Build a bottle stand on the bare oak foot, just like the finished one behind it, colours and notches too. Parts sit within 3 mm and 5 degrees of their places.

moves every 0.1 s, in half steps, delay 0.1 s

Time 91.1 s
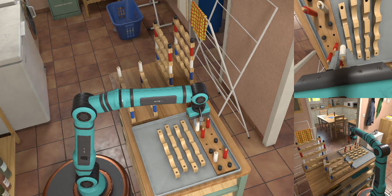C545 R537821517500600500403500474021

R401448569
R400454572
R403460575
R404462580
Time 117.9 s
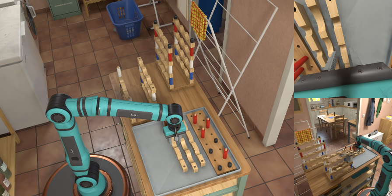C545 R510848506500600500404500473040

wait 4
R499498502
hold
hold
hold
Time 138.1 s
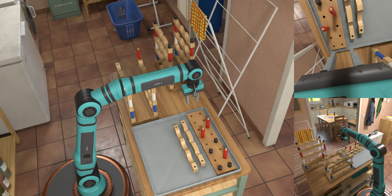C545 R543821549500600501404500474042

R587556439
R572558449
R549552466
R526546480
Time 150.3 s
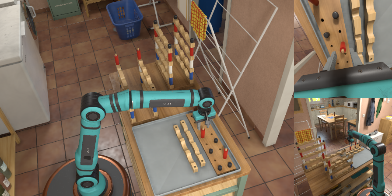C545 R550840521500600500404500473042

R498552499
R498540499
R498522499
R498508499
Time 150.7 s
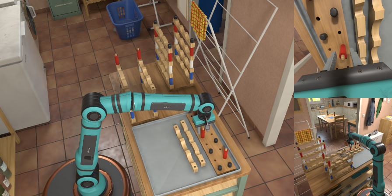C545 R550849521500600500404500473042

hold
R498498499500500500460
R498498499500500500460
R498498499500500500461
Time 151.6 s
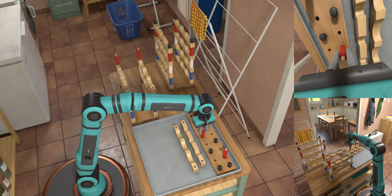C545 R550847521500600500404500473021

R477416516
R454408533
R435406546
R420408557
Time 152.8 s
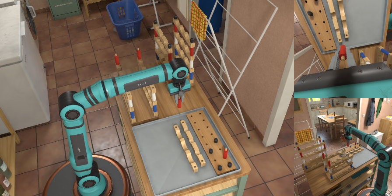C545 R516804547501600500404500473021

R407420566
R407424568
R404430569
R407442566
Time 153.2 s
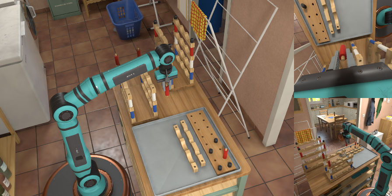C545 R501791558501600500404500473021

R415454559
R436474544
R457492529
R475502514
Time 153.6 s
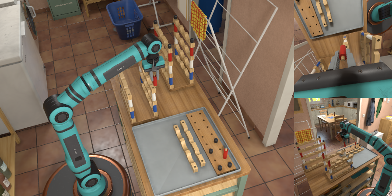C545 R487784568501600500404500473021

R488502505
hold
hold
R498508499
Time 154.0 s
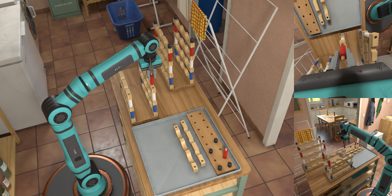C545 R486784569500600500404500473021

R498516499500502500500
R500522500
R501522498
R499520498
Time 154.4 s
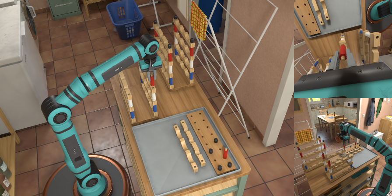C545 R486788570500600500403500474021

R497516497
R497514497
R498514499
R498512499
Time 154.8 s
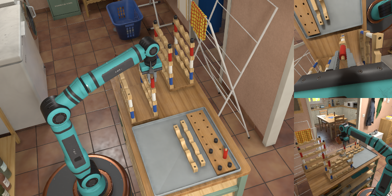C545 R486791569500600500403500474021

R498508499
hold
hold
R499500498500500500521
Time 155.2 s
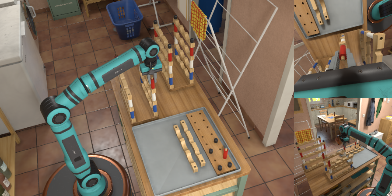C545 R486792570500600500403500474022

R498494499
R498478499
R496456499
R497434497
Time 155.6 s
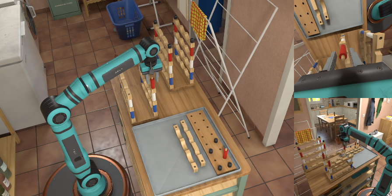C545 R486788570500600500403500474042

R499420496
R507428489
R520448479
R538478458
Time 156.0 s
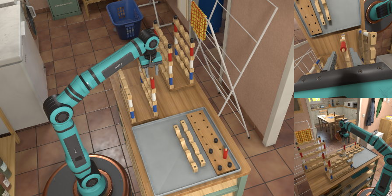C545 R487778568500600500403500474042

R557502441
R574522427
R582534418
R585542415
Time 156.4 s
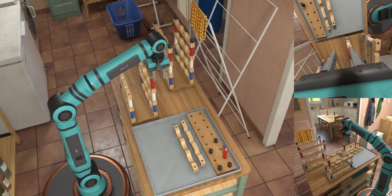C545 R501781555500600501403500474042

R585546413
R585550415
R585552415
R583552415
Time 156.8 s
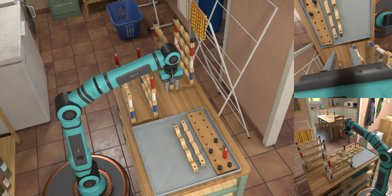C545 R514789543500600501403500474042

R583554415
R582554417
R582556417
R584556417
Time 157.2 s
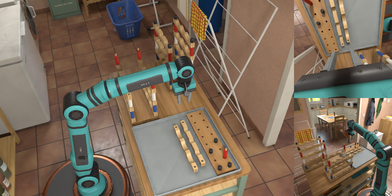C545 R531800527500600501403500474042

R584556417
R584556419
R582556418
R582556419
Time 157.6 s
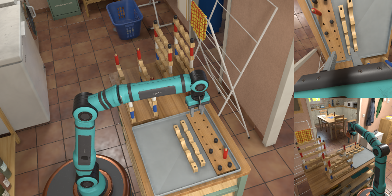C545 R546810512500600501403500474042

R582556418
R582556418
R582558418
R582558418
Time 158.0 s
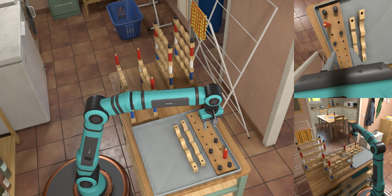C545 R560820498500600501403500474042

R580560420
R571560428
R559562441
R539556461
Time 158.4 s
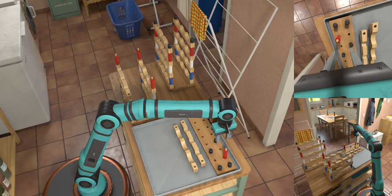C545 R572830487500600501403500474042

R520546479
R506528491
hold
hold
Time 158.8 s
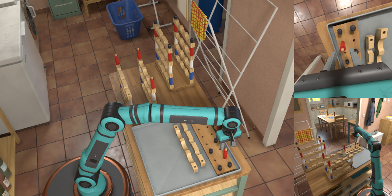C545 R574836484500600500403500474042

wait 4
R497496503
hold
hold
hold
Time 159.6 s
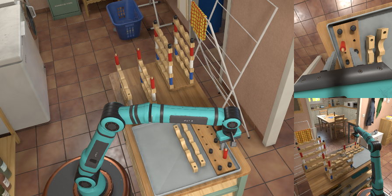C545 R574836485500600500403500474042

hold
R500510500
R500526500
R498546499
R498556501
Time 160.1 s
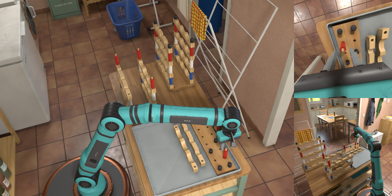C545 R575840485500600500403500474042

R498552501
R498542501
R498524499
hold
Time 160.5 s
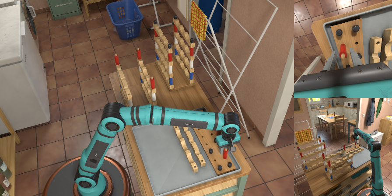C545 R575848485500600500403500474042

hold
R498498501500500500460
R498498501500500500460
R498496501500500500466
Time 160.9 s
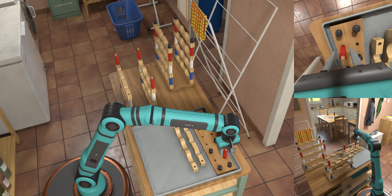C545 R575849485500600500403500474024

hold
R498494499
R498478499
R498460501
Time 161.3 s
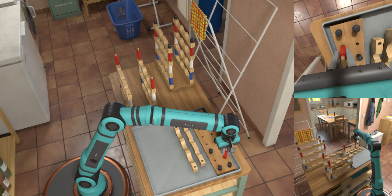C545 R574849485500600500403500474021

R488436507
R473424516
R448418532
R425420546
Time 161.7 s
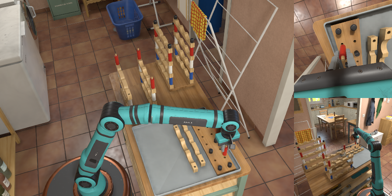C545 R572838486500600500403500474021

R408426558
R398428562
R394432563
R394434563
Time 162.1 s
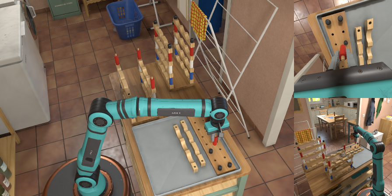C545 R557826496500600500403500474021

R394436563
R394438565
R394438565
R394440565
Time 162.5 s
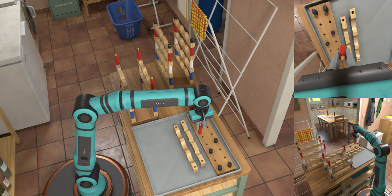C545 R539815507500600500403500474021

R392440564
R392440564
R392440564
R392440564
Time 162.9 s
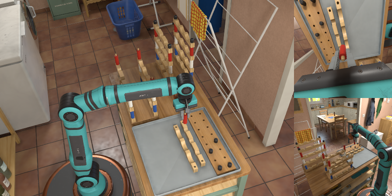C545 R520805518500600500403500474021

R391440566
R391442566
R391444566
R391446566
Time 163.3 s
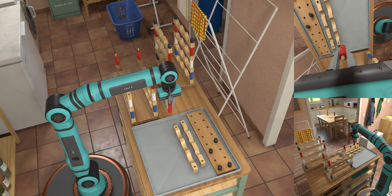C545 R500794531500600500403500474021

R389450566
R387452565
R387456567
R386460569
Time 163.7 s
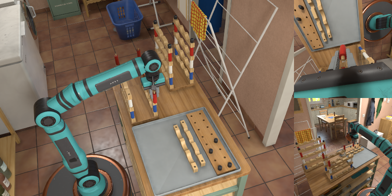C545 R483787541500600500403500474021

R386466569
R384472568
R392482564
R404494557
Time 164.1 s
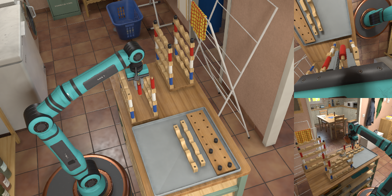C545 R463782553500600499403500474021

R431508542
R457520528
R480518513
hold
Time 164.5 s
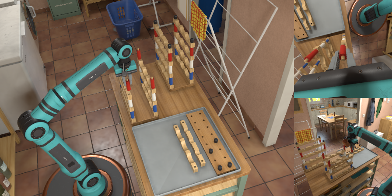C545 R452784560500600500403500474021

hold
hold
R498508499
R498516499
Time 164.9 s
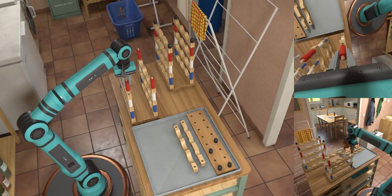C545 R452784560500600500403500474021

R498524499
R498524501
R498522501
R498518499
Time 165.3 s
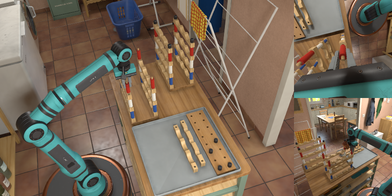C545 R452789560500600500403500474021

R498514499
R498512499
R498510499
R498508499
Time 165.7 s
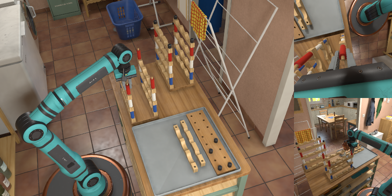C545 R452792560500600500403500474021

R498506499
hold
hold
R498500499500500500521
R498494499
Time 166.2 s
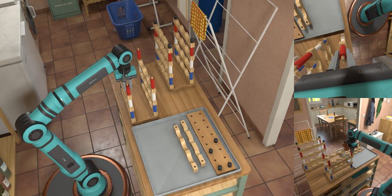C545 R452792560500600500403500474024

R498476499
R496456501
R498436499
R499428498
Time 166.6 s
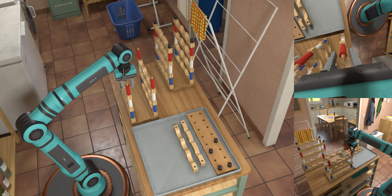C545 R452788560500600500403500474042

R508438486
R520458470
R539488448
R554514430
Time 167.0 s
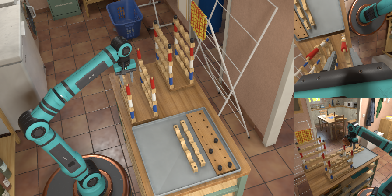C545 R454778557500600501403500474042

R567536419
R572552416
R576564417
R575572421
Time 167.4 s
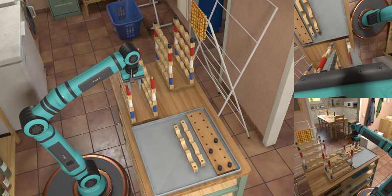C545 R466785544499600501403500474042

R576578425
R577580430
R578582432
R577584436499500498497
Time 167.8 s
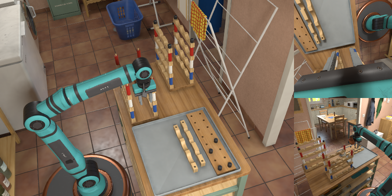C545 R479798531499600501403500474042

R579586438
R580586441
R582586443
R583586446
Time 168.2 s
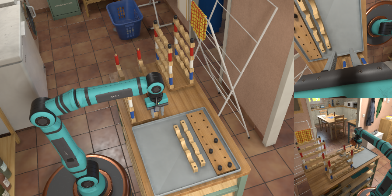C545 R493813521500600501403500474039

R584586450
R585586452
R587584453
R585584454
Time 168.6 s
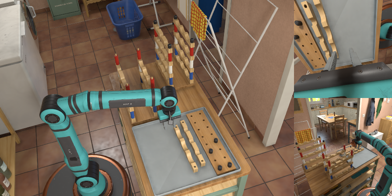C545 R510830511500600501403500474039

R579584461
R566582470
R543570480
R522554489
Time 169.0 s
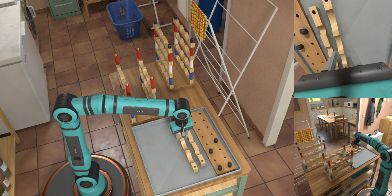C545 R522843506500600501403500474039

R505530495
hold
hold
hold
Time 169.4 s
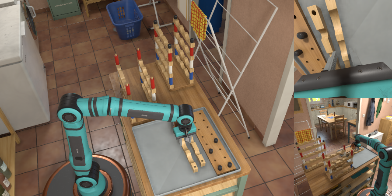C545 R524848505500600500403500474039

R499512502
R499526502499498502500
R499546502
R498556499
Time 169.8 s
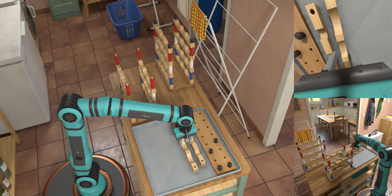C545 R524854505499600500404499473039

R498554499
R498542499
R498524499
hold
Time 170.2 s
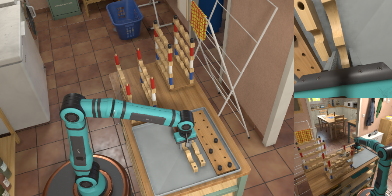C545 R524861505499600500404499473039

hold
R498498499501500498461
hold
hold
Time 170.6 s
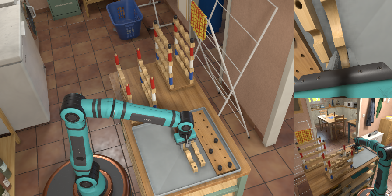C545 R524861505500600500404500473024

hold
R498494501
R498480501
R498460501
R497436510
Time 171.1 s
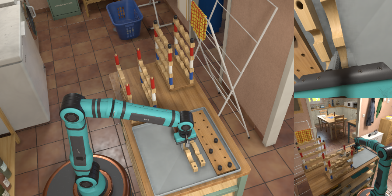C545 R524859505500600500404500473024

R497418524
R494410550
R490408574
R485410591
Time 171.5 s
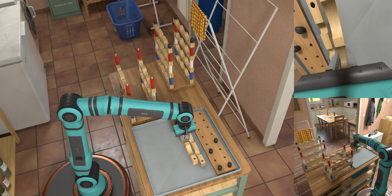C545 R523843514500600500404500473024

R483412599
R480414600
R479416600
R475414599
